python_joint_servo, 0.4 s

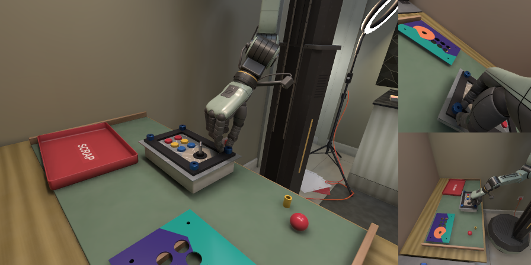R joints -58 -2 98 -24 -68 41, 386 367 891, 0 -2 -100, 94 35 0, 0, tips 20 44 147, 21 73 150, 8 53 79, -13 49 71. Torso joints 813. Base. Camera 607 861 1166, -26 -87 -41, -96 27 3
arm.servo_j([-1.010, -0.029, 1.715, -0.417, -1.191, 0.708])
arm.gripper.move(0.000)
arm.move_thumb(0.020, 0.044, 0.147)
arm.move_index(0.021, 0.073, 0.150)
arm.move_middle(0.008, 0.053, 0.079)
arm.move_ring(-0.013, 0.049, 0.071)
torso.move(0.813)
base.move(0.000, 0.000, 0.000)

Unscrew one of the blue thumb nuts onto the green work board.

arm.servo_j([-0.892, -0.055, 1.746, -0.097, -1.053, 0.156])
arm.move_thumb(0.020, 0.051, 0.145)
arm.move_index(0.023, 0.059, 0.146)
arm.move_middle(0.008, 0.053, 0.076)
arm.move_ring(-0.013, 0.050, 0.068)
base.move(0.000, 0.000, 0.001)
